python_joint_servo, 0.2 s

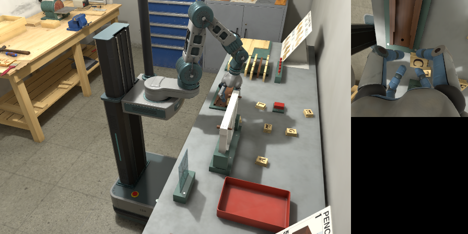R joints -4 -26 4 140 -3 44 67, 406 134 881, -14 -3 -99, 81 -58 -10, 47, tips 0 -31 155, 35 0 157, 0 35 157, -25 0 154. Torso joints 577. Base. Camera 608 -1211 1758, -28 75 -60, 94 33 -3
arm.servo_j([-0.075, -0.445, 0.064, 2.441, -0.060, 0.771, 1.174])
arm.gripper.move(0.047)
arm.move_thumb(0.000, -0.031, 0.155)
arm.move_index(0.035, 0.000, 0.157)
arm.move_middle(0.000, 0.035, 0.157)
arm.move_ring(-0.025, 0.000, 0.154)
torso.move(0.577)
base.move(0.000, 0.000, 0.000)

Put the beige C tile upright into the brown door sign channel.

arm.servo_j([-0.072, -0.602, -0.002, 2.549, -0.110, 0.705, 1.478])
arm.gripper.move(0.032)
arm.move_thumb(0.000, -0.030, 0.155)
arm.move_index(0.025, 0.000, 0.153)
arm.move_middle(0.000, 0.025, 0.153)
arm.move_ring(-0.025, 0.000, 0.153)
torso.move(0.578)
